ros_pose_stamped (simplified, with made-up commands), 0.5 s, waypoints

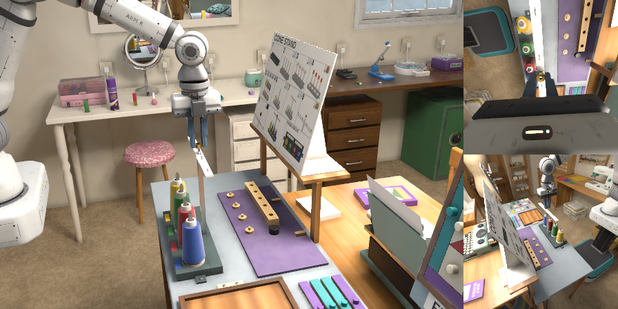R 568 -163 284, 0 0 -100, 100 -6 0, 17. Camera 355 -1150 671, 27 88 -39, 95 -30 -3
pose: {position: {x: 0.5681, y: -0.1629, z: 0.2838}, orientation: {x: -0.727, y: -0.687, z: 0.000, w: 0.000}}
gripper: {position: 0.0167}

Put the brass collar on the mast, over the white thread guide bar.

pose: {position: {x: 0.5685, y: -0.1630, z: 0.2782}, orientation: {x: -0.727, y: -0.687, z: 0.000, w: 0.000}}
gripper: {position: 0.0132}
